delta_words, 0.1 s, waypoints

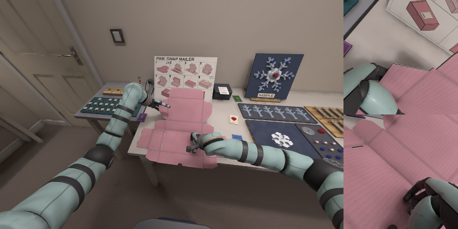R 92 533 307, -21 98 -1, 0 1 100, 29, tips 13 11 91, 13 68 91, 5 37 63. L -37 423 473, 91 41 -7, 31 -79 -53, 62, tips 13 -2 104, 18 -77 105, 4 -76 105. Base. Camera 534, -1 71 71, 100 2 0

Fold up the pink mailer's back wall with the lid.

R down 13 near 2 tipaway 0 open 6t500495500i500501500m500500500 L down 1 away 1 tipaway 0 close 1t500500500i500500500m499500500 B500500500
